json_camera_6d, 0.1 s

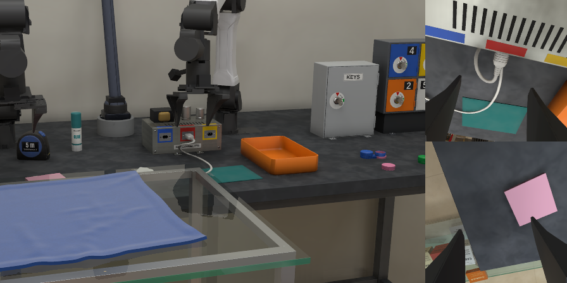R -410 -27 1459, -2 94 34, 95 -9 29, 75. L -49 -48 1715, 0 100 8, 94 -3 34, 75. Camera 1263, 2 -97 -25
{"right": {"position": [-0.410, -0.027, 1.459], "rotation": [-0.304, -0.325, 0.896, 0.953, -0.088, 0.291], "gripper": 0.075}, "left": {"position": [-0.049, -0.048, 1.715], "rotation": [-0.345, -0.075, 0.936, 0.939, -0.029, 0.344], "gripper": 0.075}}

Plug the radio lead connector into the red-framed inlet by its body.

{"right": {"position": [-0.410, -0.027, 1.459], "rotation": [-0.304, -0.324, 0.896, 0.952, -0.088, 0.292], "gripper": 0.075}, "left": {"position": [-0.043, -0.069, 1.694], "rotation": [-0.346, -0.074, 0.935, 0.938, -0.033, 0.345], "gripper": 0.075}}
